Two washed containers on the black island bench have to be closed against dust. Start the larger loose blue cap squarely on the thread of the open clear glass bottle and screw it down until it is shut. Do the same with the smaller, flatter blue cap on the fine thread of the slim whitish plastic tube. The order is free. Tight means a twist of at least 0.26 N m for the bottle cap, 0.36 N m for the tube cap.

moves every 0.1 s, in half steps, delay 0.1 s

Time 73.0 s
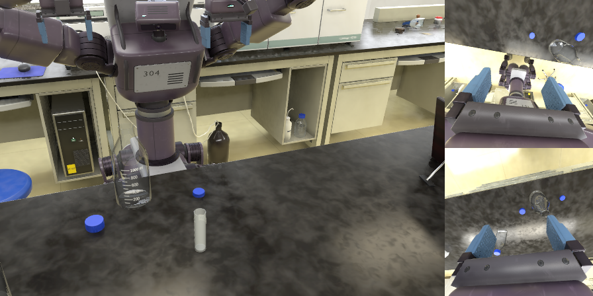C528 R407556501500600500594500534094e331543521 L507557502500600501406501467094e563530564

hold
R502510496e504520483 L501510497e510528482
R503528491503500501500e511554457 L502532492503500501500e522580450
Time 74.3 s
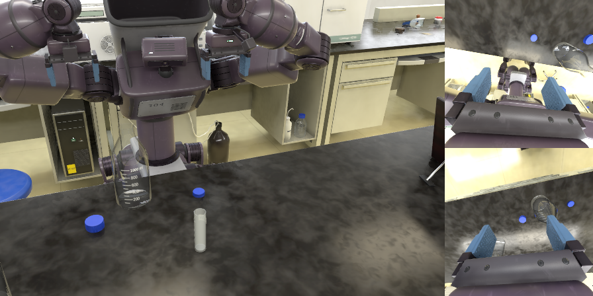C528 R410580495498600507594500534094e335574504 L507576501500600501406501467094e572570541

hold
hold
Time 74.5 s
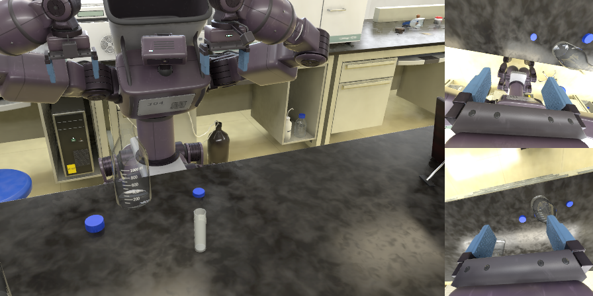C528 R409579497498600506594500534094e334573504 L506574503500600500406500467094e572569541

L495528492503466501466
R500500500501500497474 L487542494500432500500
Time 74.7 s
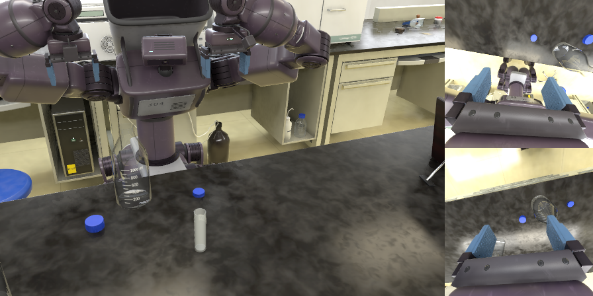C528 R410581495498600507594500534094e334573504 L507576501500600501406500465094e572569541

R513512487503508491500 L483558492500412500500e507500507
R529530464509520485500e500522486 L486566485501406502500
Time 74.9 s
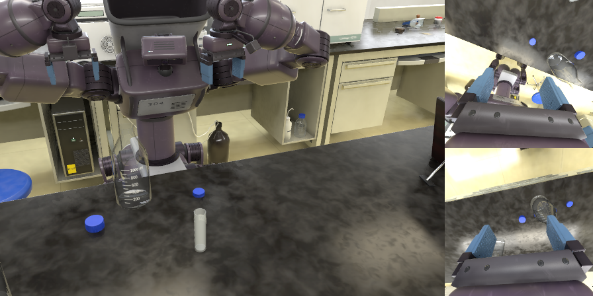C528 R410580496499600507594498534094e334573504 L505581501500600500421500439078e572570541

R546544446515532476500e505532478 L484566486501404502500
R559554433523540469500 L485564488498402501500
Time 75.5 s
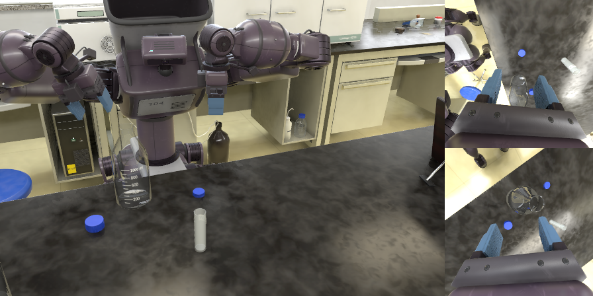C528 R427596476535590525594467490068e336580499 L500601497499600500513500401060e573571541

R571562418543544467500 L484562489498404501500e492502491
R571562418546540468500 L483564492500404500500e492506488
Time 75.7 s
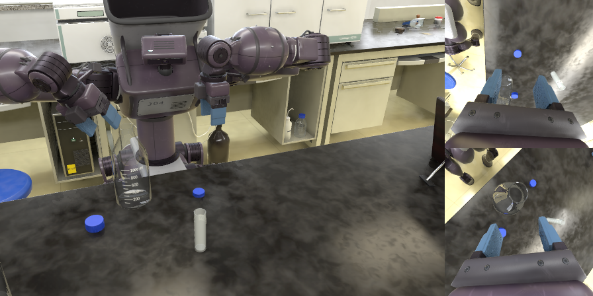C528 R435602468549581531586459470068e338582496 L498608496500600499547500412060e572571541

R572564416550538470500 L485566488501402502500e489506486
R571562414551536472500 L485564488499402503500e489508486
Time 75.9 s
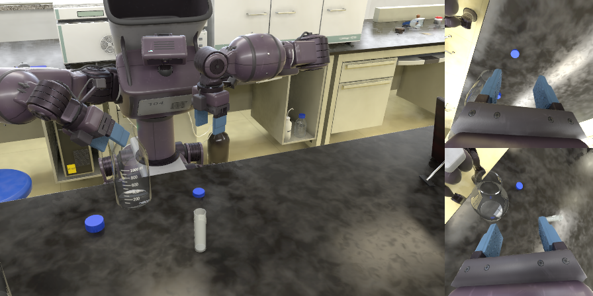C528 R442609459562569537576457451068e341586492 L497615495500600499574500433060e571572539

R568560418554532472500 L485562491498402501500e489506486
R569560419555528471500 L486564493500402500500e486510483
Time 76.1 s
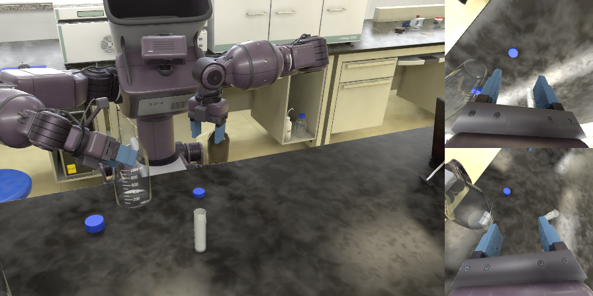C528 R449615451573556540565461435068e346589487 L495621494499600499593500462060e570573538

R572566420559524474500 L486566490501402502500e484508482
R574566423559520474500 L488564489501402502500
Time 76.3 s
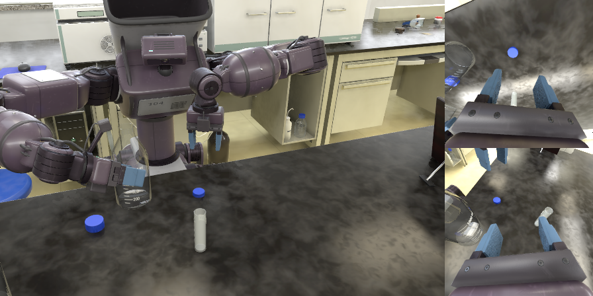C528 R456621442581540543555471422068e353595482 L494628493500600499600500497060e569573536

R574568433560516475500 L487562491500402500500
R572572439557514475500 L487564491500406500500
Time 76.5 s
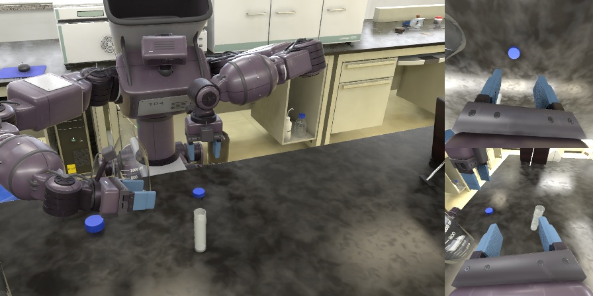C528 R464628435587523544548484414068e361604476 L492634492500600499595500532060e567574534

R569574455539508482500e590576473 L488570493500424500500
R564570473 L491570494500446500500
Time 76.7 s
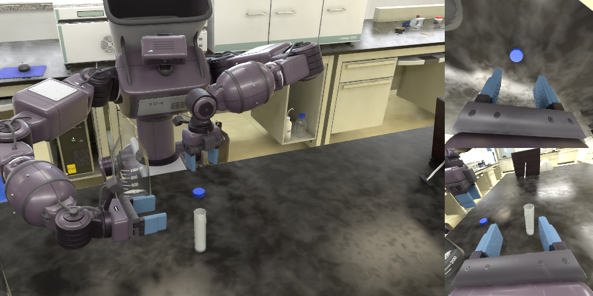C528 R471636428590507543544498410068e371613473 L491641491501600499580500560060e565576532

R551554494 L493562497500472500500e489522483
R534542504500500500500 L497550499e496518491
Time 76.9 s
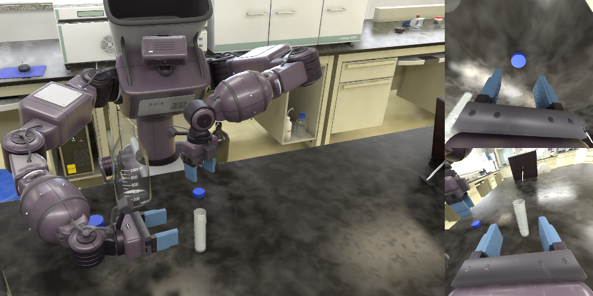C528 R477643426590505543543500410068e379619471 L490649490501600499569500573060e564579529

R518524505 L498530501
hold
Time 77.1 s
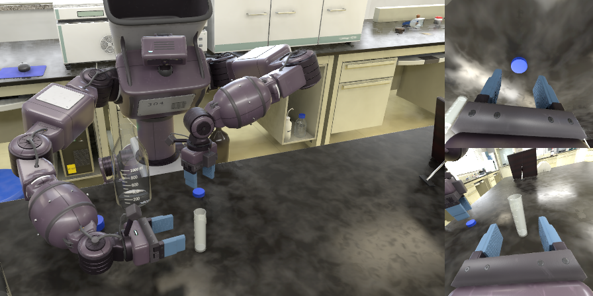C528 R480647427590504544544500410068e383622470 L490653490501600500567500574060e563581528

L500500500
hold
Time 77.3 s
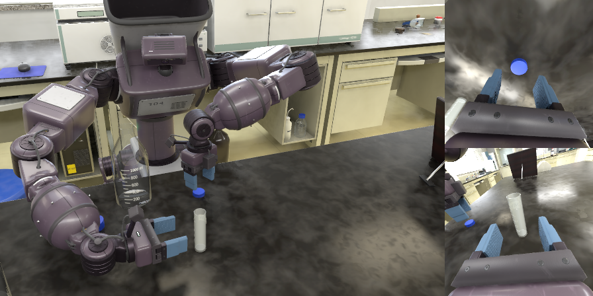C528 R480647427590505543544500410068e384623470 L490654490501600500568500574060e563582528

R503502501 L500504500
R514508507 L496516500
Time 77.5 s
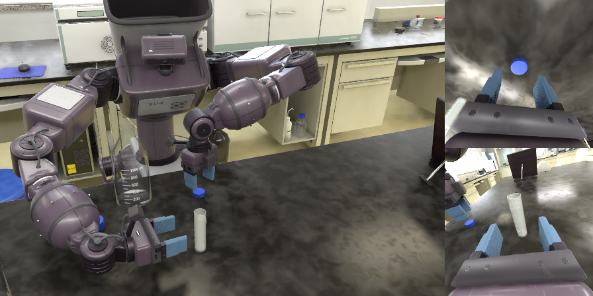C528 R480647427590505543543500410068e384623470 L490654490501600500568500574060e563582528

R527514516 L492530503499500503500
R539518523501500502500 L494538502
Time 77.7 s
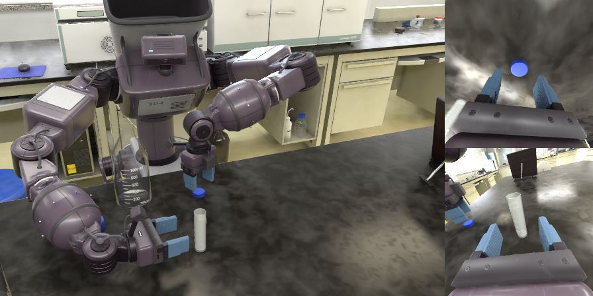C528 R482648428590505543543500410068e384623470 L489656490501600499568500574060e563583527

R545516526 L497538502
R545508526 L498530501
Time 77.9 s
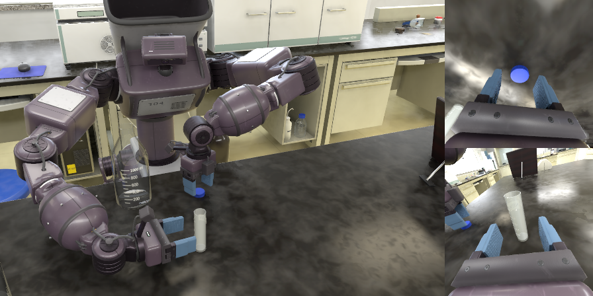C528 R486650431590505543543500410068e386625470 L489660490500600499568501574060e563585527

R542504521 L498522501
R535502518 L500512500
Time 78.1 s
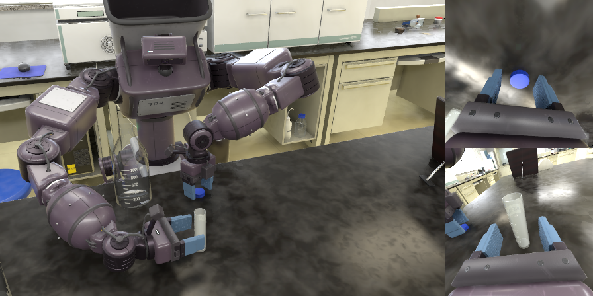C528 R491651433590505543543500410068e388626470 L488663490500600499568501574060e562587526

R525502513 L500506500
R514500507e506494498
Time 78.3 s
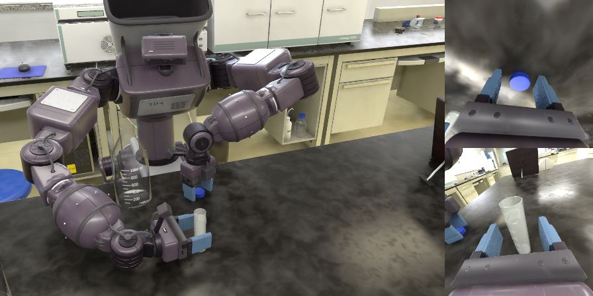C528 R494651435590505543543500410068e390626470 L488664490500600499568501574060e562588525

hold
hold
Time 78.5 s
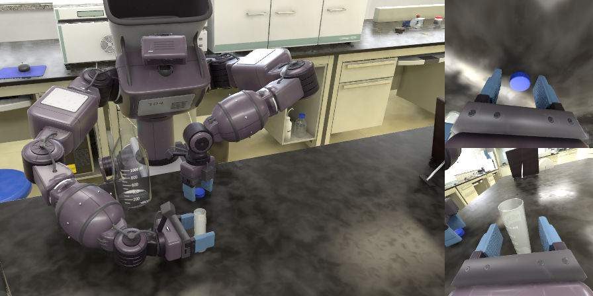C528 R496651436590505543543500410068e391626470 L488664490500600499568501574060e562588525

hold
R500500500500502500460 L500500500500500500460
R500502500500502500460 L500500500500500500460
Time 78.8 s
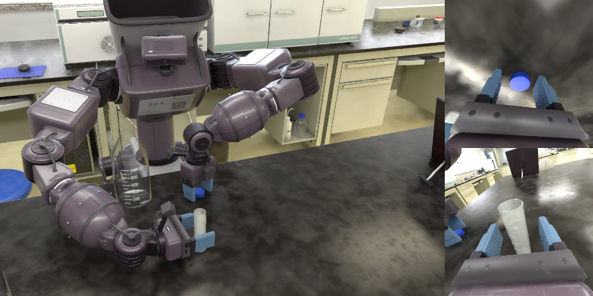C528 R496651435590505543543500410068e391625470 L488664490500600499568501574060e562588525

R499502498500500500460 L500500500500500500460
R500500500500500500460
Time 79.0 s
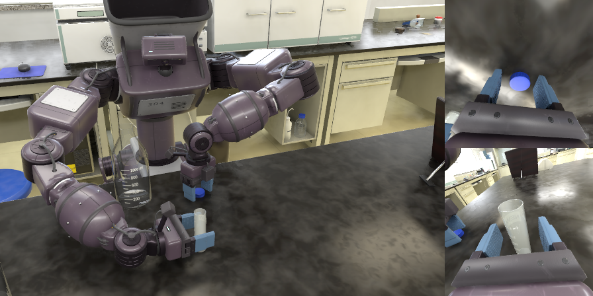C528 R496651436590505542543500409061e390626470 L488664490500600499568501574060e562588525

R500498500500500500460
R500500500500500500468 L500500500500500500460
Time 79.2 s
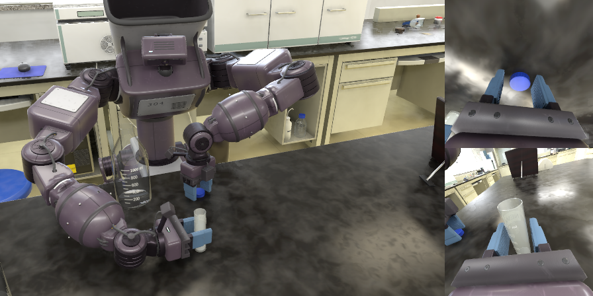C528 R496651435590505543543500410032e390626470 L488664490500600499568501574044e562588525

L500500500500500500490
L500500500502500499490
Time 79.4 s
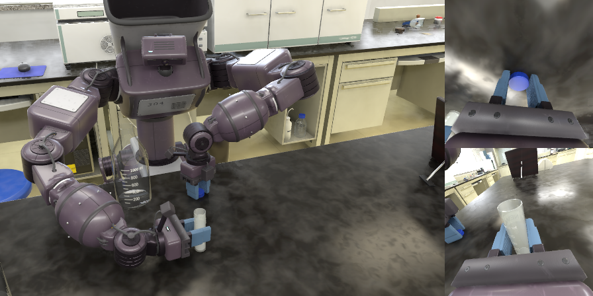C528 R495651435590505543543500410028e390626470 L488664490500600499568501574034e562588525

L500500500502500499490
L500500500500500500500
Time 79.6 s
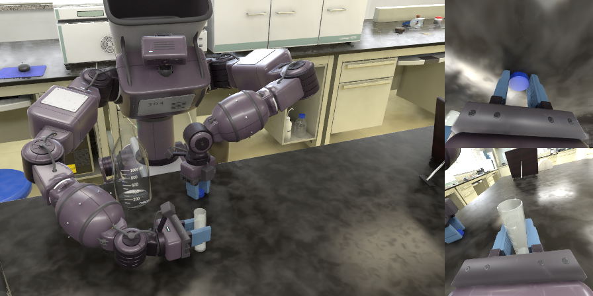C528 R496651435590505543543500410026e390626470 L488664490500600500568500574034e562588525

hold
hold
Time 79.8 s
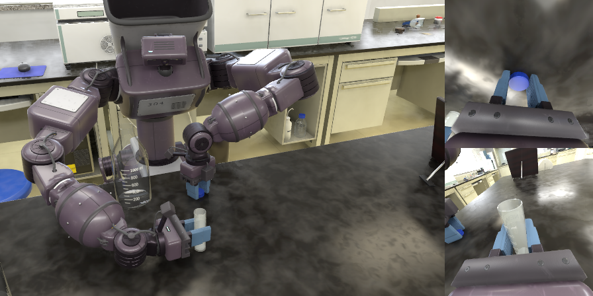C528 R496651435590505543543500410025e390626470 L488664490500600500568500574034e562588525

hold
hold
L500476496e500484504
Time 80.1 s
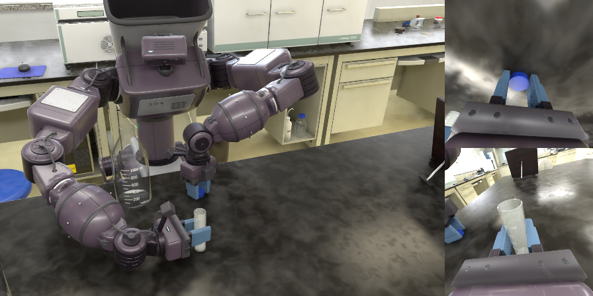C528 R496651435590505543543500410025e390626470 L488664490500600500568500574034e562588525

L501452490500498500500e497472507
L502430477500486500500e497460509
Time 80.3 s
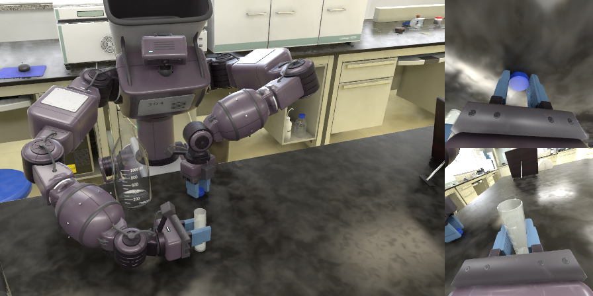C528 R496651435590505543543500410025e390626470 L488661490500600500568500574034e562587525

L503426467501474502500e493462507
L502426456501466502500
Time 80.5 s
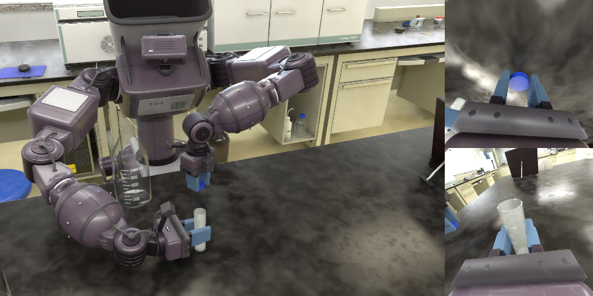C528 R496651435590505543543500410025e391626470 L489654487500600500563500578034e562583527

L502430448500462500500
L504434443500460500500
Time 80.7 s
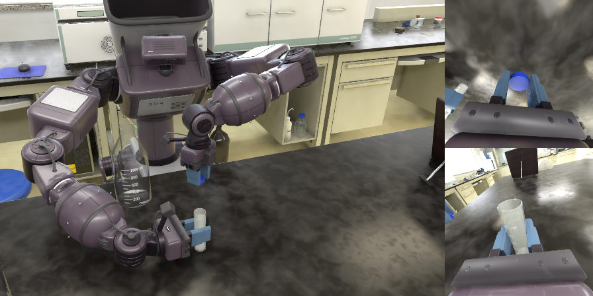C528 R496651435590505543543500410025e390626470 L489646483499600500552500585034e561580527

L505436437500460500500
L506446432500462500500
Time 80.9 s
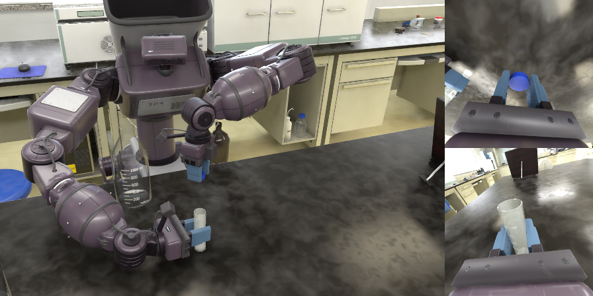C528 R496651435590505543543500410025e390626470 L489639477499600500539500592034e559577527

L504456426499462498500
L506466420499462498500
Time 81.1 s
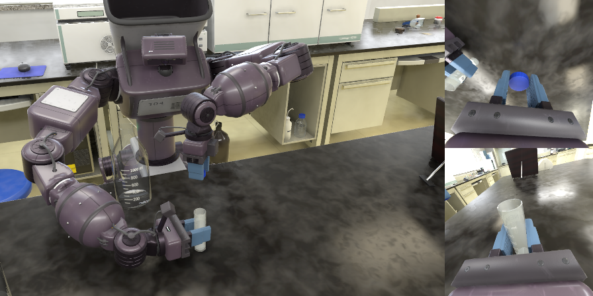C528 R496651435590505543543500410025e390626470 L490634469499600500526500596034e556575526

L507474415500460500500
L508484414500460500500
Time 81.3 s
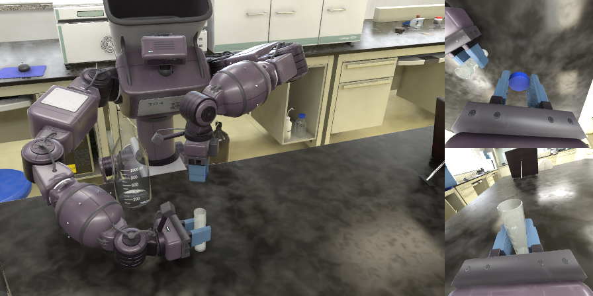C528 R496651435590505543543500410025e390626470 L491630461500600500513500599034e552575523

L506492413497462499500
L507498415497462499500
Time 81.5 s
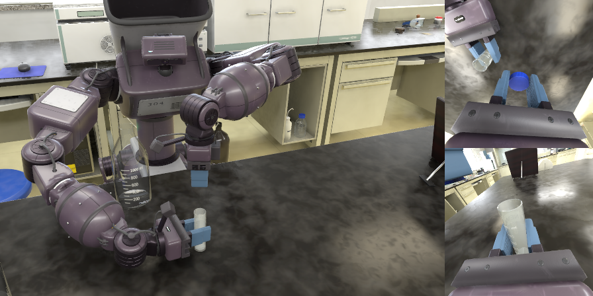C528 R496651435590505543543500410025e390626470 L491628452500600501498499600034e546576520

L506502417499464498500
L506504432499476498500
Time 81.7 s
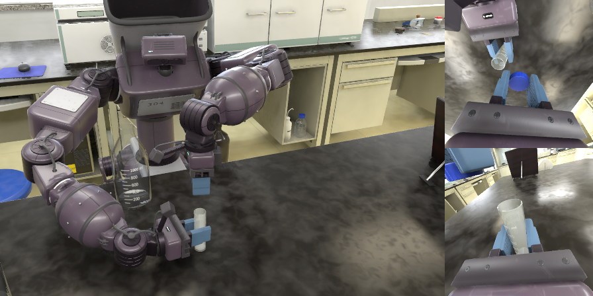C528 R496651435590505543543500410025e390626470 L492628443499600500484500599034e540578517

L502506448497490499500
L503504472
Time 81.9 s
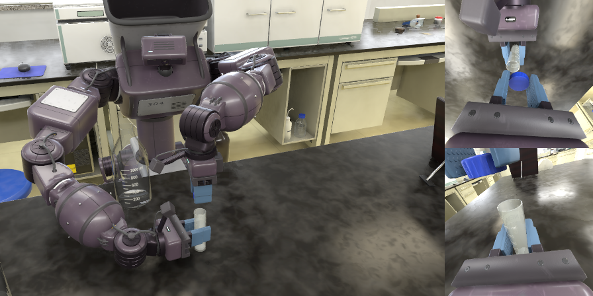C528 R496651435590505543543500410025e390626470 L492628436500600500477500597034e533581514

L501504490500500500500
hold
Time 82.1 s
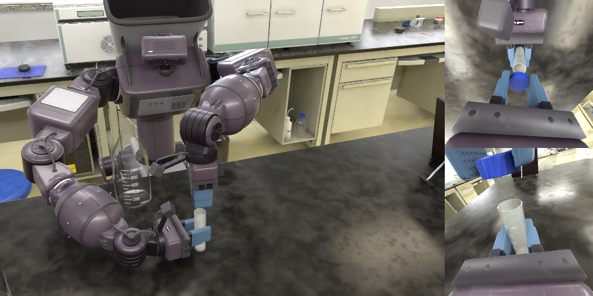C528 R496651435590505543543500410025e390626470 L493629434500600500477500597034e530583513

hold
hold
L497510499
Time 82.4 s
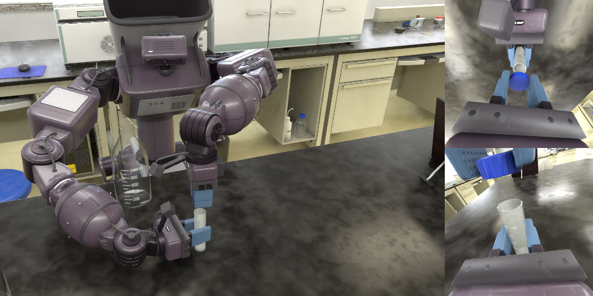C528 R496651435590505543543500410025e390626470 L493629434500600500477500597034e529583513

L494522499
L494528499
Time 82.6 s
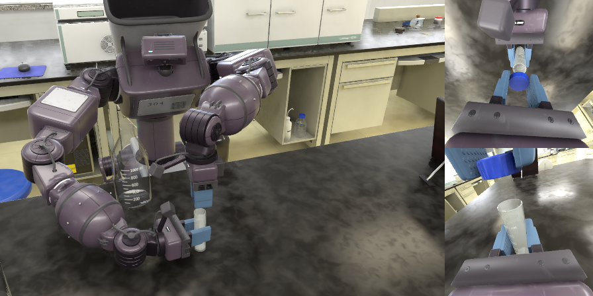C528 R496651435590505543543500410025e390626470 L492629434500600500477500597034e529583513

L496524500
L497518499
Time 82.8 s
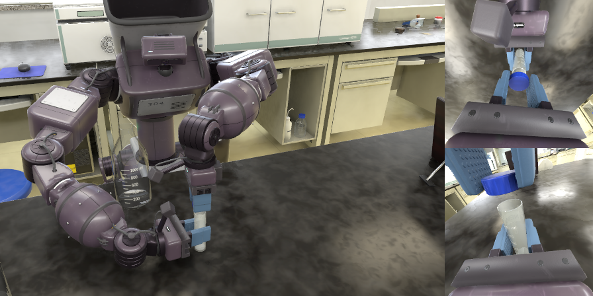C528 R496651435590505543543500410025e390626470 L492633434500600500477500597034e529585512

L500514500
L502512499
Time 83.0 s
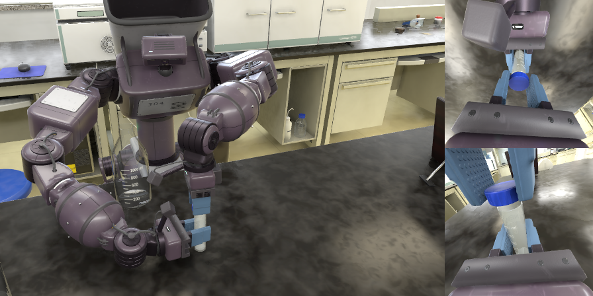C528 R496651435590505543543500410025e390626470 L491634434500600500477500597034e529585512

L502512499
L500514500
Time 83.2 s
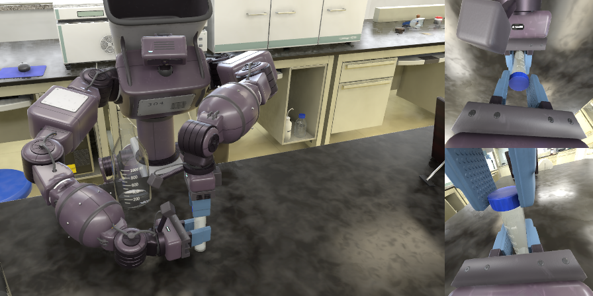C528 R496651435590505543543500410025e390626470 L492636434500600500477500597034e529586512

L498514501
L500510500
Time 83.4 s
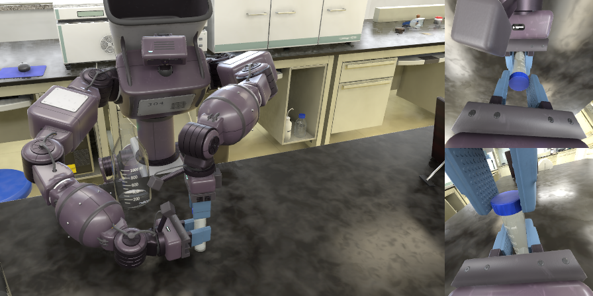C528 R496651435590505543543500410025e390626470 L491637434500600500477500597034e529587512

L499510498
hold
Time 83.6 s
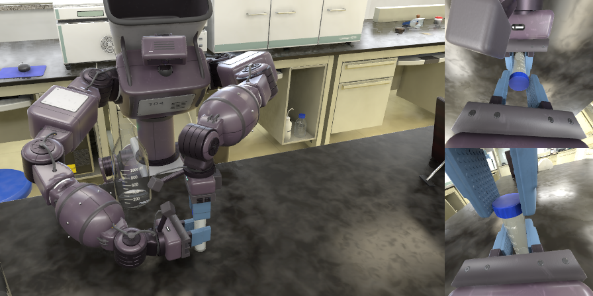C528 R496651435590505543543500410025e390626470 L492637434500600500477500597034e529587512

hold
hold
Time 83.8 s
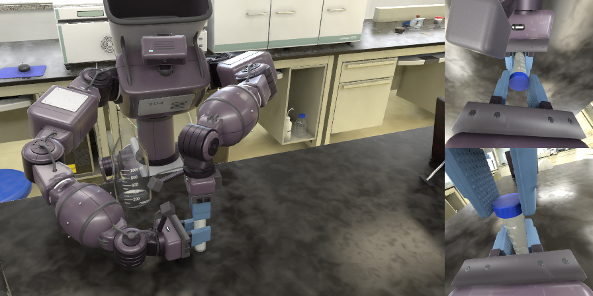C528 R496651435590505543543500410025e391626470 L491638434500600500477500597034e529587512

L500510500500512500500
L500508500500534500500
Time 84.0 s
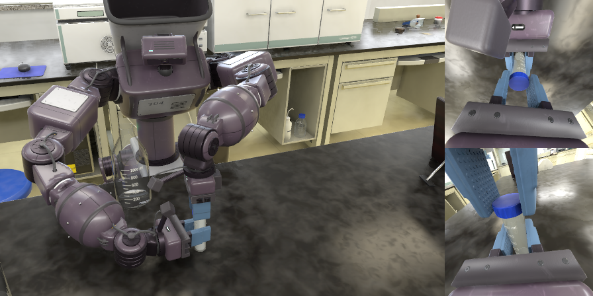C528 R496651435590505543543500410025e391626470 L491638434500600500478500597034e529587512

L500508500500556500500
L500508500500570500500
